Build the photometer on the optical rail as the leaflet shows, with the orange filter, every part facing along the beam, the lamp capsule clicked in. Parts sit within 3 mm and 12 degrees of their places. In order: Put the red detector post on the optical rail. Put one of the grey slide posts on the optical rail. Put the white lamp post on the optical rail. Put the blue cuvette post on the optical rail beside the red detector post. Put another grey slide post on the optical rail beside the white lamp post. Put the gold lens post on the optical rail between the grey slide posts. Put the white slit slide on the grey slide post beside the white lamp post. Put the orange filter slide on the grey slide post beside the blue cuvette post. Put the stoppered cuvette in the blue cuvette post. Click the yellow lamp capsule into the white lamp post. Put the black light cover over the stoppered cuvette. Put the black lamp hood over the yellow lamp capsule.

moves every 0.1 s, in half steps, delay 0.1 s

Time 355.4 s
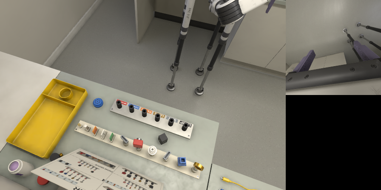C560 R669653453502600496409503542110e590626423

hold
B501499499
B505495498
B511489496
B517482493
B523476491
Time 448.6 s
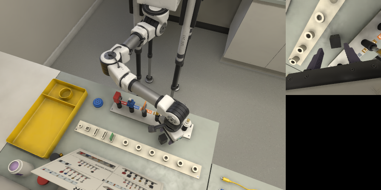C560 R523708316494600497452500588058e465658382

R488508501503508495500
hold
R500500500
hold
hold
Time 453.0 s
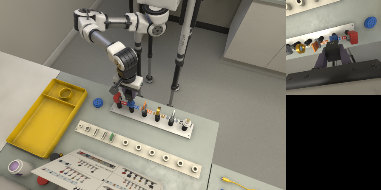C560 R483681356498600496407500536031e433641430

hold
hold
R498510501
R498522501
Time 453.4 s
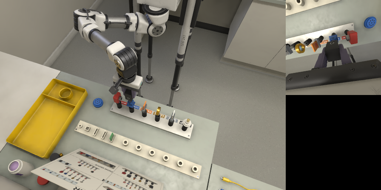C560 R483681356498600496407500536031e433641430

R498526501
R500522500
R500526500
R500534500
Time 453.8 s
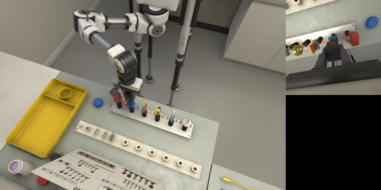C560 R483685356498600496407500536031e432643430

R498538501
R500536500
R500534500
R500530500
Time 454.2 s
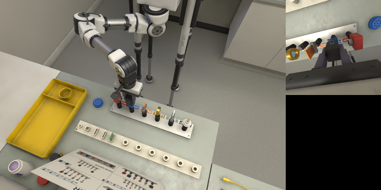C560 R483692356498600496407500536031e431646431

R500520500
hold
hold
hold
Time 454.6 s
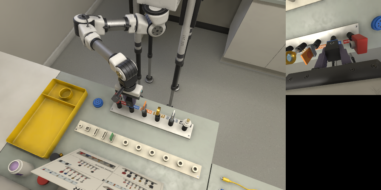C560 R483696356498600496407500536031e431648431

R500500500500498500515
hold
R500500500500500500500
hold
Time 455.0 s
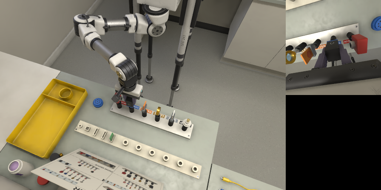C560 R483696356498600496407500535031e431648431

hold
hold
R500496500
R500480500
R500462500
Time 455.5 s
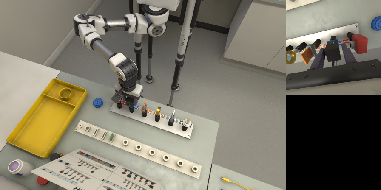C560 R483696356498600496407500536046e431648431

R500444500
R499438498
R499444498
R500460500
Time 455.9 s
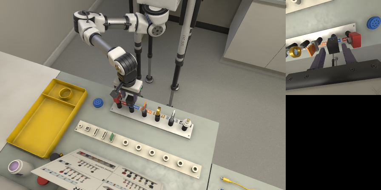C560 R483686356498600496407500536046e432643431

R500478500
hold
hold
hold
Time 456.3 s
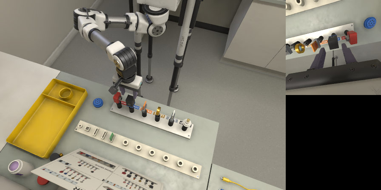C560 R483681356498600496407500536046e433640431

B504499500
B515495500
B531491500
B542487500
B542487500
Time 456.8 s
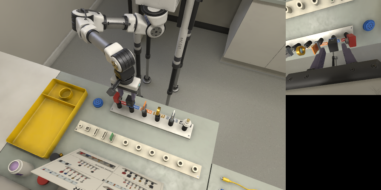C560 R480680352498600496407500536046e430640426

B532490500
B515495500
hold
hold
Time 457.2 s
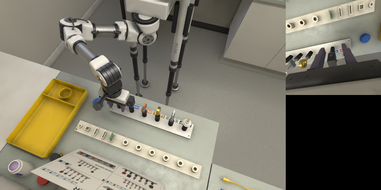C560 R471681340499600496407500536046e421640415

hold
hold
hold
hold
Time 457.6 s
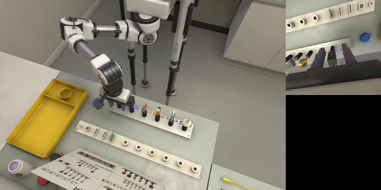C560 R471681341498600496407500536046e421640416

hold
hold
R483486492498496501519
R463474486496492501500
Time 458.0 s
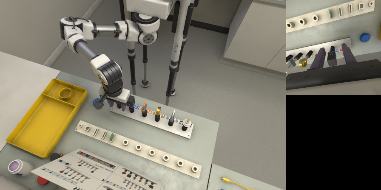C560 R471681341498600496407500536046e421640416

R435484475494486502500
R414510468492482502500
R402528462490480503500
R400532462488478503500
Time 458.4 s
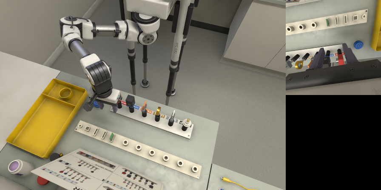C560 R460679336498600492404500528057e420642418

R402532462488478503500
R402532462488478503500
R403534459490480501500
R402534457490480501500
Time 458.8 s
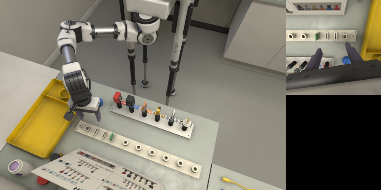C560 R440685329498599485401500513065e417650421

R406534454488478501500
R409534451488478501500
R412534446488478501500
R414532439488480501500
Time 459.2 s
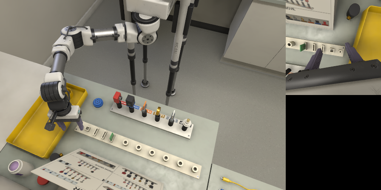C560 R421692320501598478400501498065e416657420

R420532431490480501500
R427532425489480499500
R440538421489480499500
R452546426490484501500
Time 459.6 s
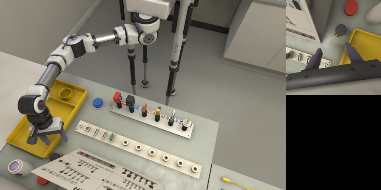C560 R404699307506596472401501483065e419662410

R471548450494490502500
R487546475496496501500
R497528490
hold
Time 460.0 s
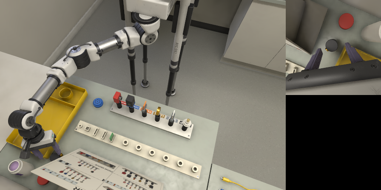C560 R398708296509595469403501475065e424666399

R501500498
hold
hold
hold
R508512498
